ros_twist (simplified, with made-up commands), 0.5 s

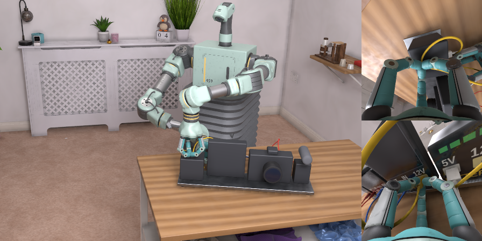R 537 162 51, 77 63 -10, 23 -43 -87, 7, tips 0 -13 146, 9 5 145, -10 6 146. L 646 105 112, 0 0 -100, -81 -58 0, 0, tips 0 8 133, 6 -4 133, -7 -4 133. Base. Camera 2039 725 854, -84 -40 -36, -44 90 2

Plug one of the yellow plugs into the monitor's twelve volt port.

right_twist: {linear: {x: -0.001, y: 0.000, z: 0.001}, angular: {x: 0.00, y: 0.00, z: 0.00}}
right_gripper: {position: 0.004}
right_thumb: {thumb_x: 0.000, thumb_y: 0.000, thumb_z: 0.000}
right_index: {index_x: 0.000, index_y: 0.000, index_z: 0.000}
right_middle: {middle_x: 0.000, middle_y: 0.000, middle_z: 0.000}
left_twist: {linear: {x: -0.002, y: -0.001, z: 0.004}, angular: {x: 0.00, y: 0.00, z: 0.00}}
left_gripper: {position: 0.001}
left_thumb: {thumb_x: 0.000, thumb_y: 0.000, thumb_z: 0.000}
left_index: {index_x: 0.000, index_y: 0.000, index_z: 0.000}
left_middle: {middle_x: 0.000, middle_y: 0.000, middle_z: 0.000}
cmd_vel: {linear: {x: 0.000, y: 0.000}, angular: {z: 0.000}}
